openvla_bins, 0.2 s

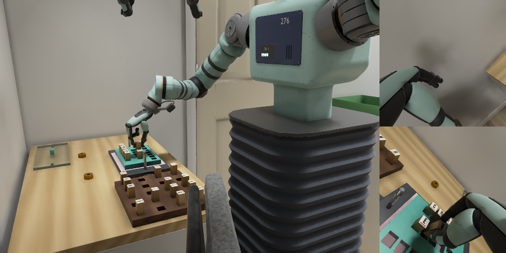R -170 57 965, 1 97 25, -93 10 -35, 5, tips 13 26 104, 13 49 105, 6 38 53. L -36 -158 399, 1 97 25, 92 -11 39, 81, tips 13 10 103, 18 -89 104, 3 -90 105. Base. Camera 350, -1 -97 -25

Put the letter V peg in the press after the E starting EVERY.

128 134 130 128 128 128 0 128 128 128 128 128 128 128 128 128 128 128 128 128 128 128 255 128 128 128 128 128 128 128 128 128 128 128 128
